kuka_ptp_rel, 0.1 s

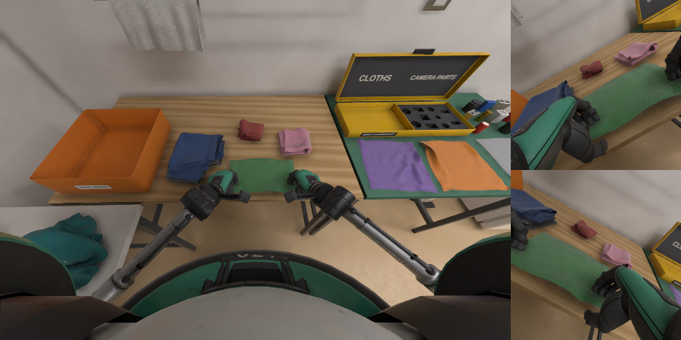R joints -11 42 -29 127 1 -54 55, 363 -129 26, 10 21 -97, 99 1 10, 37, tips 15 21 124, 21 73 126, 4 73 125, -12 73 121, -28 75 109. L joints -10 28 -33 125 -8 -59 50, 363 74 25, 11 -21 -97, -99 0 -11, 37, tips 15 -21 124, 21 -73 125, 4 -73 125, -13 -73 122, -28 -75 109. Torso joints 326. Base. Head 0 54. Camera 93 0 569, 54 0 -84, 0 -100 0

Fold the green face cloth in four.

R: PTP_REL {A1 0.39, A2 0.34, A3 0.13, A4 0.48, A5 1.88, A6 -1.50, A7 -0.52}
R: GRIP(36.8)
L: PTP_REL {A1 0.43, A2 0.05, A3 0.15, A4 0.40, A5 1.56, A6 -1.72, A7 -0.47}
SET_torso({t1 -0.8})
